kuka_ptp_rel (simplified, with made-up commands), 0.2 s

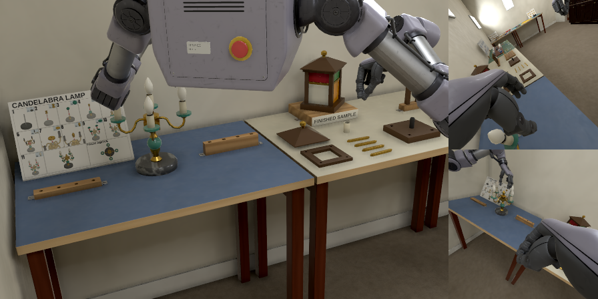R joints 4 47 129 83 -83 -6, 395 -256 376, -21 25 -94, 66 75 5, 0, tips 15 41 124, 21 52 125, 5 49 125, -12 41 60, -27 39 55. L joints 22 35 104 72 -97 -29, 500 326 361, -12 -13 -98, -59 80 -3, 60, tips 15 -9 125, 24 -84 126, 5 -84 125, -11 -40 66, -27 -37 59. Torso joints 710. Base. Camera -1037 -350 831, 86 31 -40, 32 -95 -5

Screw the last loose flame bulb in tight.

END
